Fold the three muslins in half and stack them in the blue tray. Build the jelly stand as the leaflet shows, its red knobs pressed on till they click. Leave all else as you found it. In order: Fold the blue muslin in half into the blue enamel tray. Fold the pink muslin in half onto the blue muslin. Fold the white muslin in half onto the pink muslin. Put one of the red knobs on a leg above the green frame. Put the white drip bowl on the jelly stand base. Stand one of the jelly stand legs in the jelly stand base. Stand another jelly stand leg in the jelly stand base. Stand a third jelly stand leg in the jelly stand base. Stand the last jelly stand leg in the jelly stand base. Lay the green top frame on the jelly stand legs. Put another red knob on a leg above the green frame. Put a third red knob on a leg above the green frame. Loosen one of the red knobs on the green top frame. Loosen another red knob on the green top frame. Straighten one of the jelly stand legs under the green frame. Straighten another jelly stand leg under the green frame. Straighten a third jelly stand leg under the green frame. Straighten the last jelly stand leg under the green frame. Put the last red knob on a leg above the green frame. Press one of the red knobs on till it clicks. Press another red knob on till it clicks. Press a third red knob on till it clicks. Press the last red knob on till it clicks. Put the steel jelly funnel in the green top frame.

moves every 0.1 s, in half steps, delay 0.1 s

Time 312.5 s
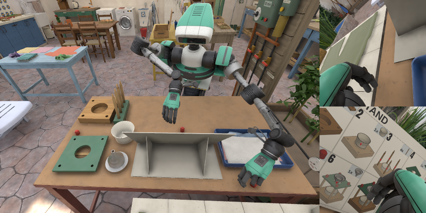C539 R516637392495598480475479406023t515528625i521566625m504566625r487566622l472568610e468573487 L588666327498598483587510548046t515484624i524423625m506423625r490460566l479461560e627625426

L501514502
L500506500
hold
hold
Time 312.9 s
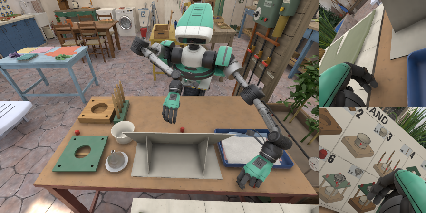C539 R516637392495598480475479406023t515528625i521566625m504566625r487566622l472568610e468573487 L588668327498598483587510548046t515484624i524423625m506423625r490460566l479461560e626626426

hold
L501488504t500504500i500496500m500496500
L500476506
L501458504
L505448502
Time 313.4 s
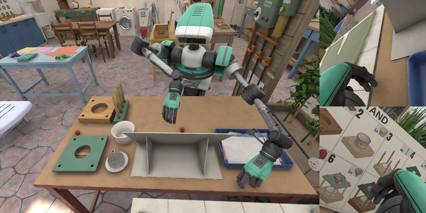C539 R516637392495598480475479406023t515528625i521566625m504566625r487566622l472568610e468573487 L588666327498598483587510548051t515486624i524420625m506420625r490460566l479461560e628625427

L514452497
L524470495
L531486490
L531494492
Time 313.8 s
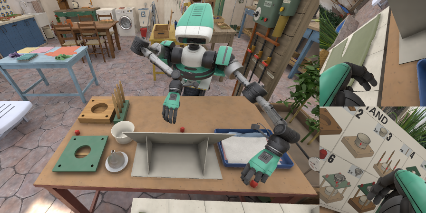C539 R516637393495598480475479406023t515528625i521566625m504566625r487566622l472568610e468573487 L592657327498598483587510548053t515488624i524419625m506419625r490460566l479461560e628621426

L521498494
hold
hold
hold
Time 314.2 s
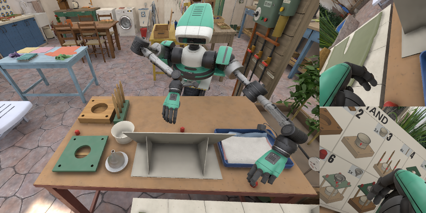C539 R516637392495598480475479406023t515528625i521566625m504566625r487566622l472568610e468573487 L595657326498598483587511548053t515488624i524419625m506419625r490460566l479461560e628620425

L502506499
L504514499
L502524499
L502530499
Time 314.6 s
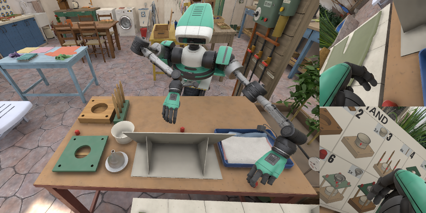C539 R516637392495598480475479406023t515528625i521566625m504566625r487566622l472568610e468573487 L595660325498598483587510548053t515488624i524419625m506419625r490460566l479461560e627621425

L502536499
L502534499
L501528502
L501520502
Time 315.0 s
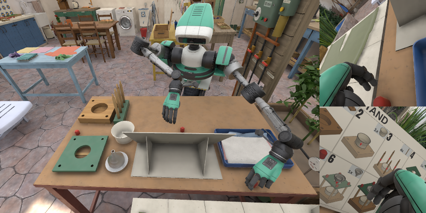C539 R516637392495598480475479406023t515528625i521566625m504566625r487566622l472568610e468573487 L596667325498598483587510548053t515488624i524419625m506419625r490460566l479461560e626623426

L500512500
hold
hold
L501498502
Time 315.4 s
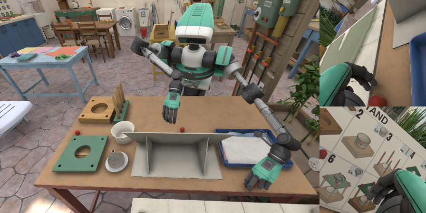C539 R516637392495598480475479406023t515528625i521566625m504566625r487566622l472568610e468573487 L596668325498598483587511548053t515488624i524419625m506419625r490460566l479461560e625623426

hold
hold
L500498500
Lt500494500i500505500m500505500
hold
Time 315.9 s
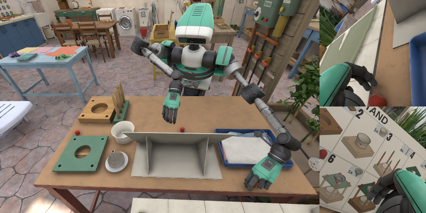C539 R516637392495598480475479406023t515528625i521566625m504566625r487566622l472568610e468573487 L596668325498598483587510548053t515487624i524419625m506419625r490460566l479461560e626623426

Lt500494500i500505500m500505500
Lt500496500i500505500m500505500
Lt500496500i500505500m500505500
Li500505500m500505500
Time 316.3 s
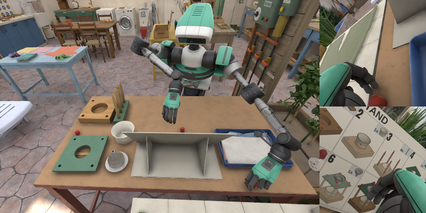C539 R516637392495598480475479406023t515528625i521566625m504566625r487566622l472568610e468573487 L596668325498598483587510548038t515480624i524427625m506427625r490460566l479461560e626623426

Lt500496500i500505500m500505500
Lt500496500i500505500m500505500
Lt500496500i500505500m500505500
Lt500496500i500505500m500505500
